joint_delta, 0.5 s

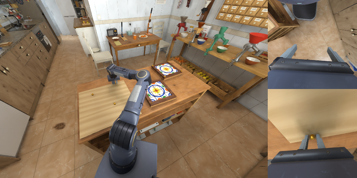R joints -80 -55 -100 77 -83 68 41, 317 -715 24, 13 -26 -96, 89 45 0, 28. L joints -22 10 -1 83 -19 94 21, 406 183 323, 0 0 -100, 0 100 0, 110. Torso joints 512. Base. Head -79 47. Camera -13 -80 666, 13 -67 -73, -98 -20 0

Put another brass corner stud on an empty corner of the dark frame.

R503499503500502498498472 B500500500
